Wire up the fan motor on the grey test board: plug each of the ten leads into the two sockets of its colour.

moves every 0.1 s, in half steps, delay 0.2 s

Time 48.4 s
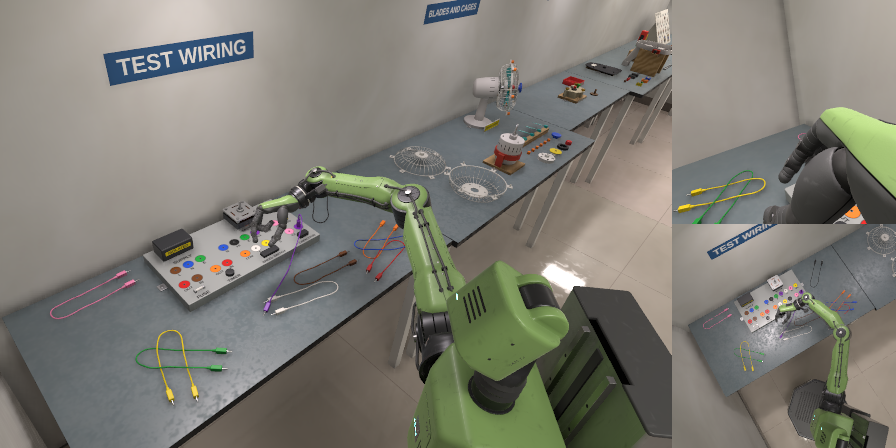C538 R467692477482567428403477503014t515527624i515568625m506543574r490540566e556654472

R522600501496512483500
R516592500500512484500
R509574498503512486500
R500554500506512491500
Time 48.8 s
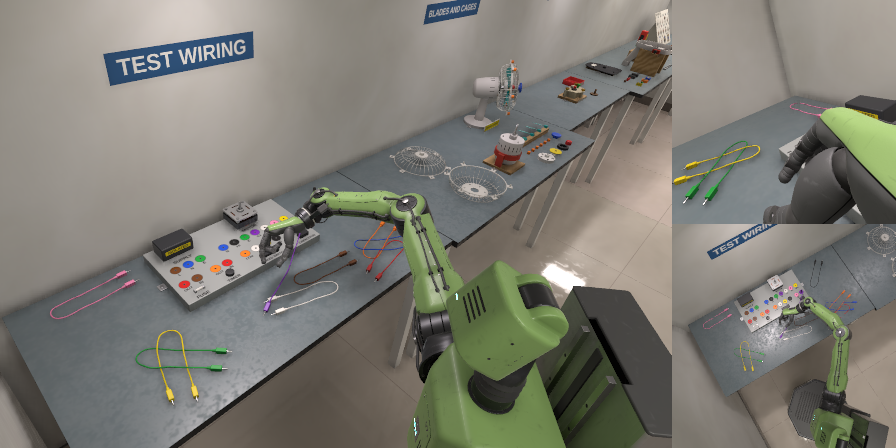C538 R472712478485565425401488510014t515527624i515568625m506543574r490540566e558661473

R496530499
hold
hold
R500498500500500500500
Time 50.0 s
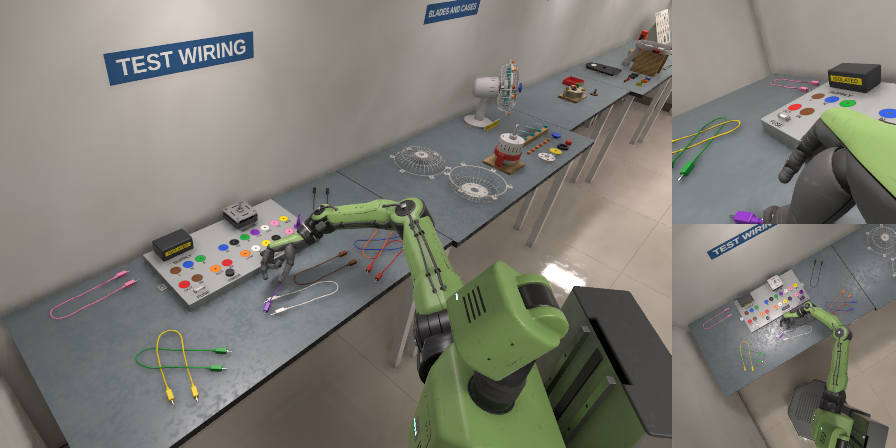C538 R472724478484568429402495517014t515527624i515568625m506543574r490540566e558664473

R489528452500500492500
R488534448501502494500
R492536457503504497500
R497536470505506497500
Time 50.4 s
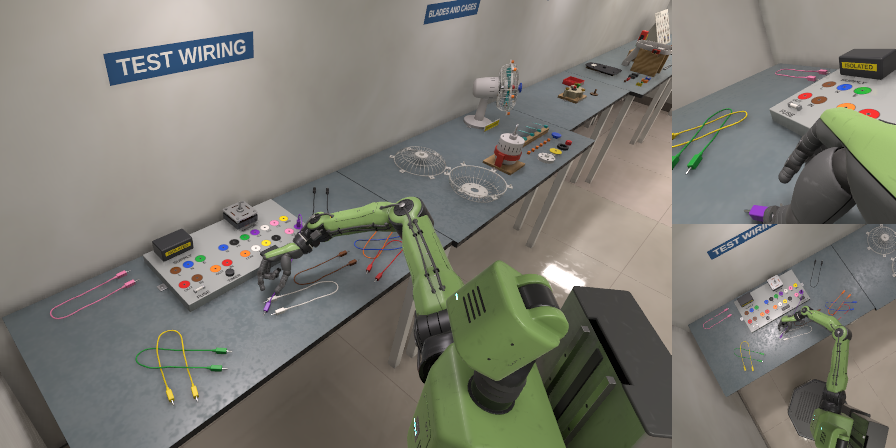C538 R471729469487568428402499517014t515527624i515568625m506543574r490540566e557663473

R498530483505506497500
R500520492504504499500
R500510498504502501500
R500504500
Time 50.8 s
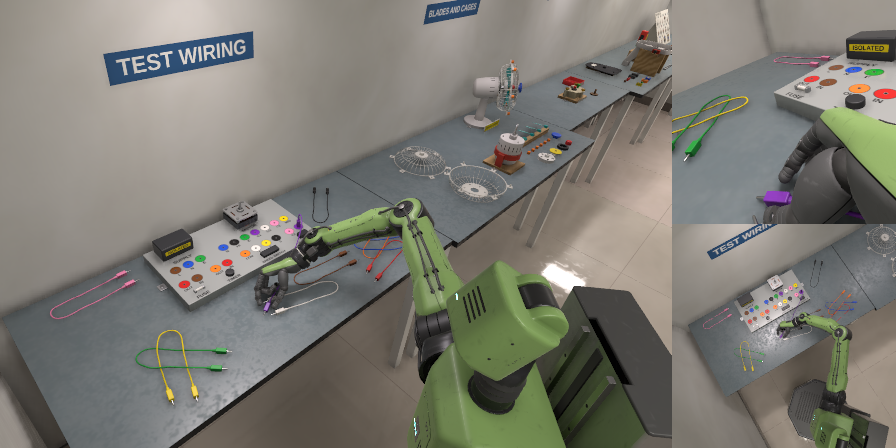C538 R470736464485571431402501521014t515527624i515568625m506543574r490540566e558664473

hold
hold
R500500500
hold
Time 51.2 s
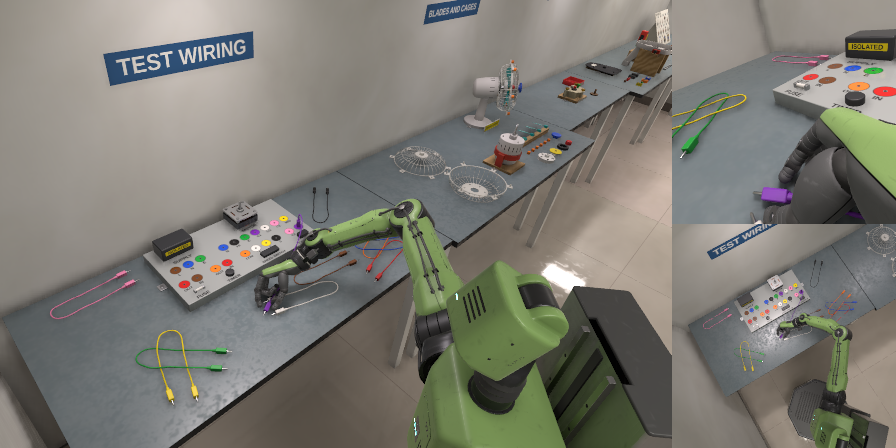C538 R470737464485571432402500522014t515527624i515568625m506543574r490540566e558665473

hold
R500502500500502500500t500505500i500496500
hold
R500502498t499505500i500496500
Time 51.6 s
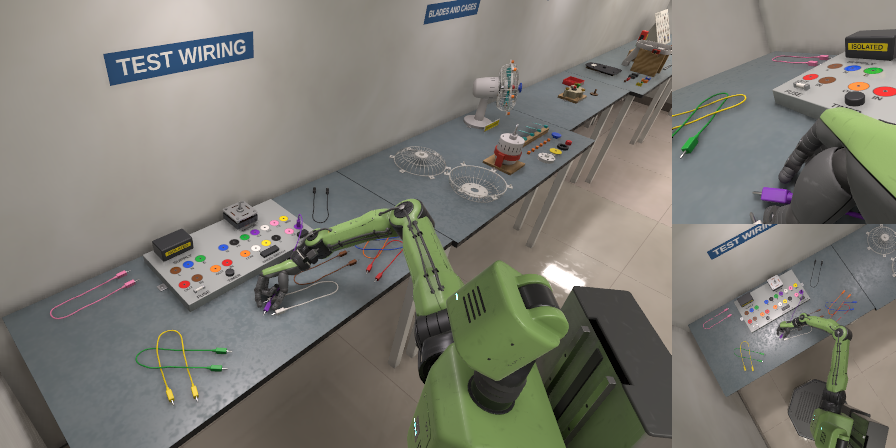C538 R470737464485572432402500522014t515527625i515568625m506543574r490540566e558665473

Rt499505500i500495500
Rt499505500
Rt499506499i500495500
Rt499507499i501495500
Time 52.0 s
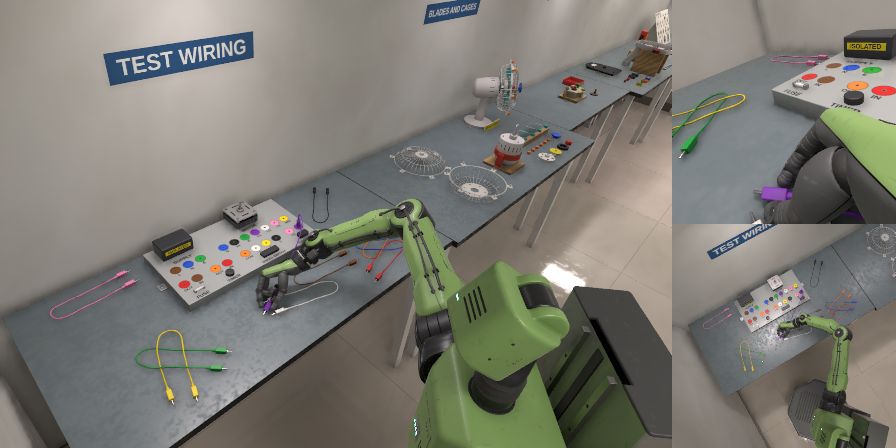C538 R470737464484571432403500522007t516531625i516562625m506543574r490540566e558665473

Rt499507499i501495500
Rt498502499i500498499
Rt500513496i502487496m500500499r500500499
Rt501523491i504477491m501500497r500500497
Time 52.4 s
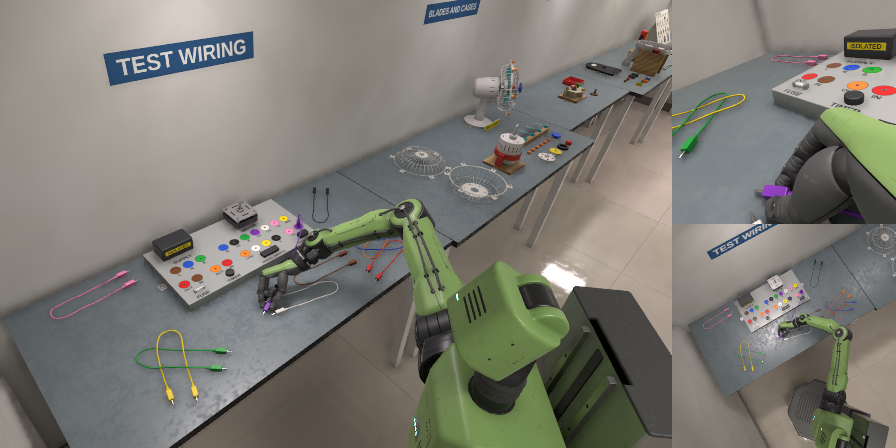C538 R470737464484571432403500522002t517534625i516559626m506543574r490540566e558665473

Rt502530487i505472487
Rm500500497r500500497
Rm500500497r500500497
R500498500m500500497
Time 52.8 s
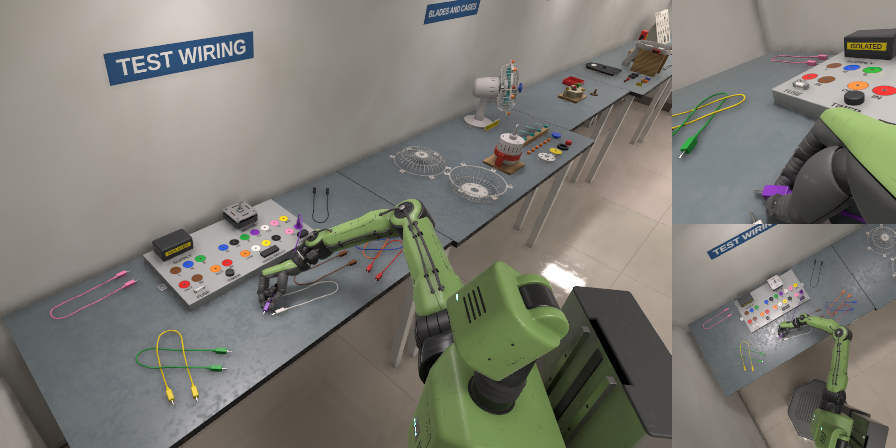C538 R470737464484571432403500522000t517536624i516557626m507543572r490540563e558665473

R498482500498494501500m500500497r500500497
R498458501497486505500t500521492i503480491m500500497r500501497
R493432511500478510500t500513496i502487495m500500497
R492414523507474514500m500500497r500501498
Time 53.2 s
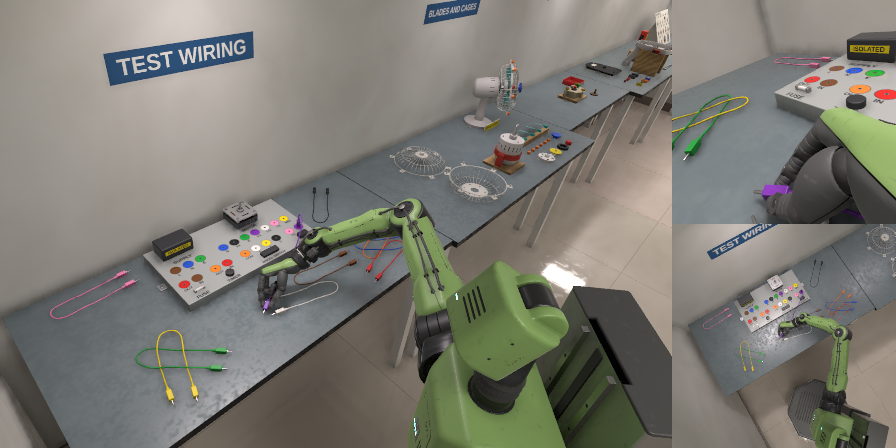C538 R470735464486570430402499519000t517537624i516557626m506544568r490540560e558665473

R487406542518476517500m500500497r500501498
R485406560528480519500t500517494i503484494
R482412574536486521500t500515495i502486495m500501498r500501499
R480424582542492521500t501517494i503484494r500501499
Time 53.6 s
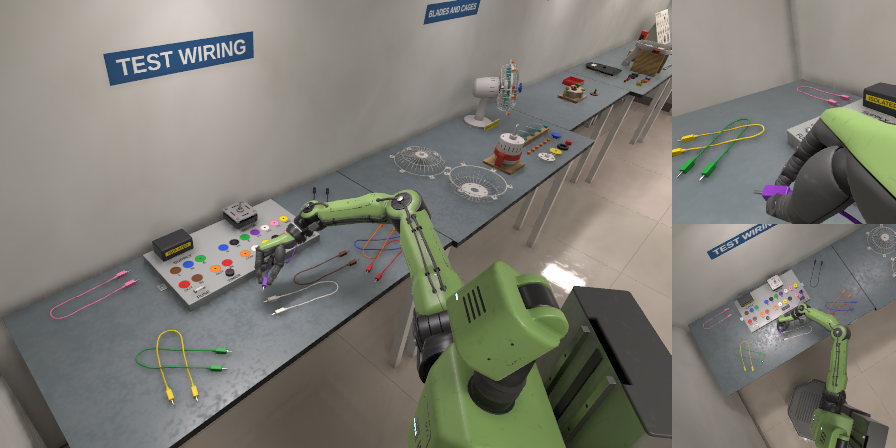C538 R467716471490576435401487501000t516536625i516558626m507544564r490542557e555658472

R478438587549498518500t501519493i503481492m500501499
R478448589552502515500t500514496i502486495r500501499
R475460591553504509500
R476470589556506506500t501515495i503485494
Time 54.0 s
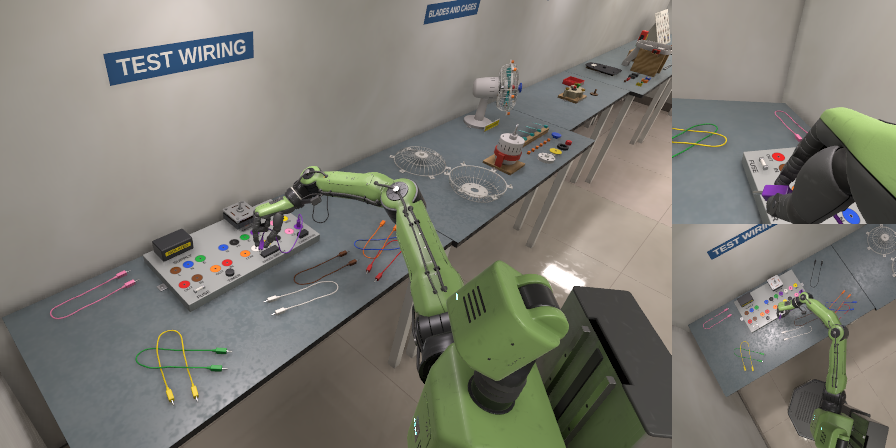C538 R463701491480591463404475489000t516536624i516558626m507545563r490543556e550649470

R475480584555506503500t501518493i503482493
R475486583556506499500t502521492i504479492
R476494581556506497500t501523491i504477490
R475498576555506495500t502525490i504474488
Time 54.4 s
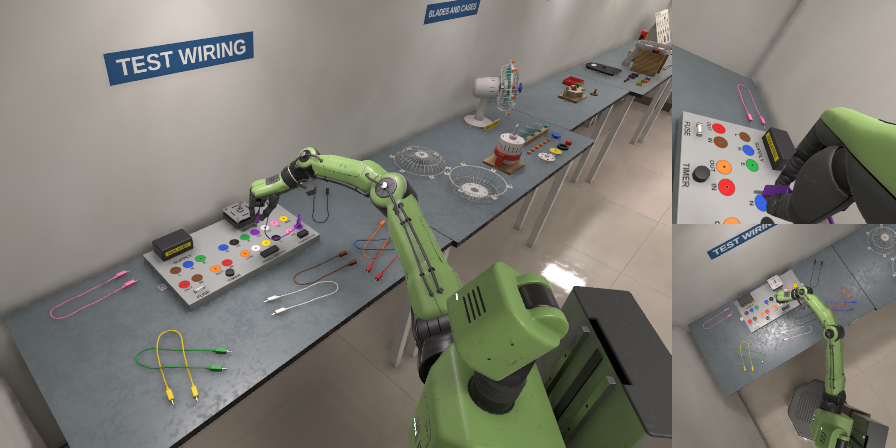C538 R457695512476597504404477482000t516537625i516558626m507545563r490543555e543643467

R476504570554506491500t504527488i500471485
R480508563552504490500t506527488
R485512546539500491500i505472486
R491516529527500492500t506527488i505472486
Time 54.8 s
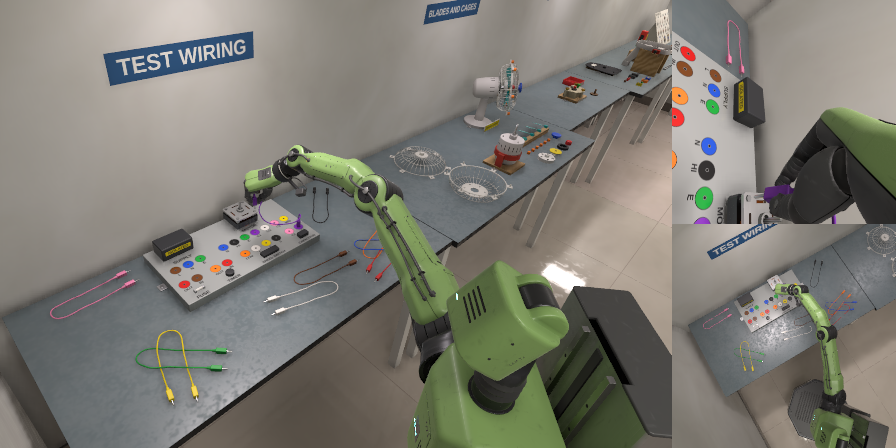C538 R453695530482588544403490479000t514537624i516558626m507545563r490543555e533643464

R496518516516500492500t506524490i504475488
R496514507510498494500t505516494i502483493
R498508501t503513496i502486495
R500504500502500500500
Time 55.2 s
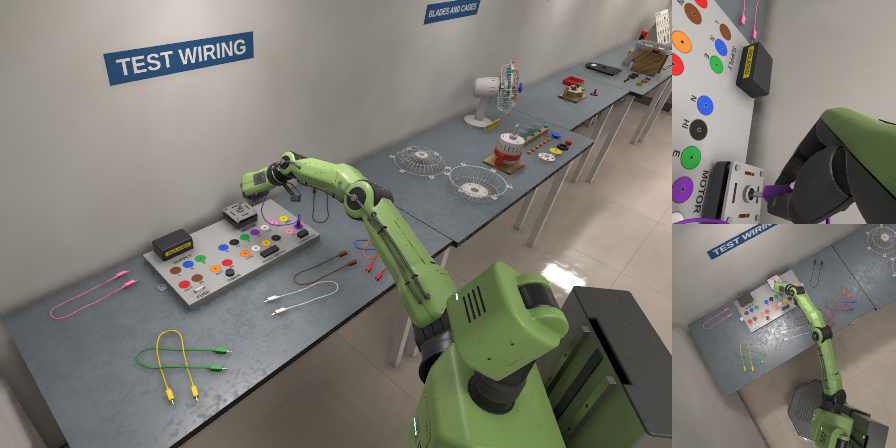C538 R451698536487579559403501478000t517537625i516558626m507545563r490543555e528645462

R500500500500500500500t499513496
hold
hold
hold
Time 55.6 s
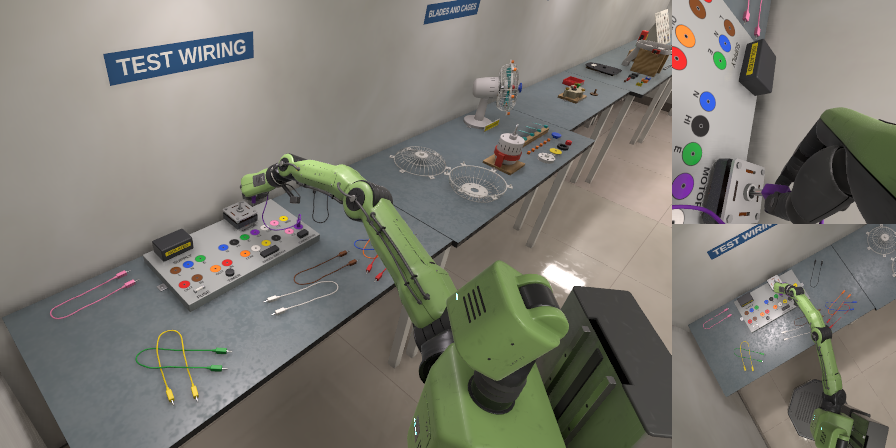C538 R451699536487578561403501477000t518536625i516558626m507545563r490543555e528646462

hold
R500502500
R500510500e500510500
R500524500e500524500
R500538500e500538500
R500548500e500544500
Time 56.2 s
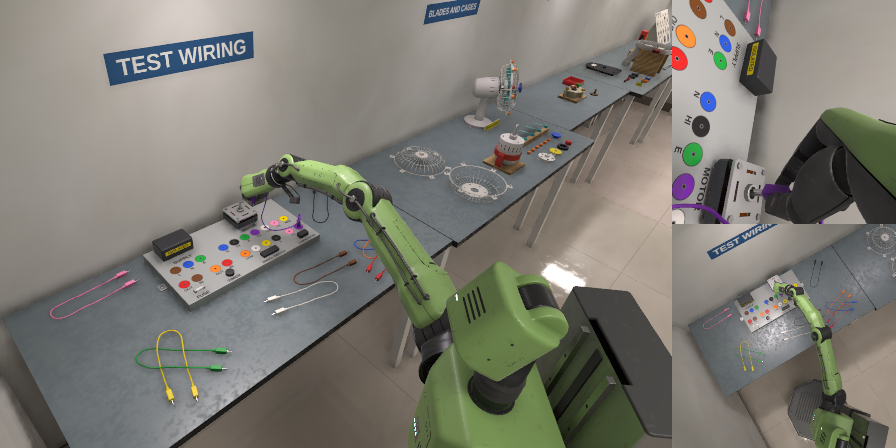C538 R451700536487579561403501477000t517536625i516558626m507545563r490543555e528647462

R500554500e500546500
R500552500e500546500
R500546500e500544500
R500542500e498544500
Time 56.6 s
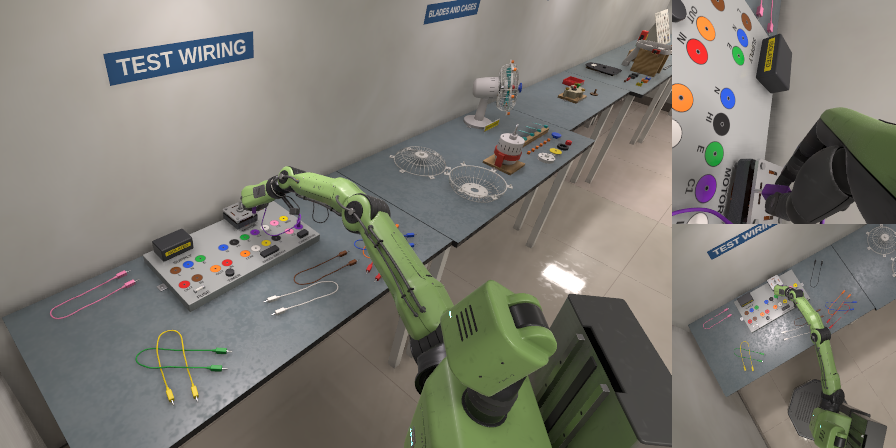C538 R451710536487579561403502478000t517536625i516558626m507545563r490543555e528656462

R500536500e498542500
R498526501t499513495e497536497
R498510500
hold
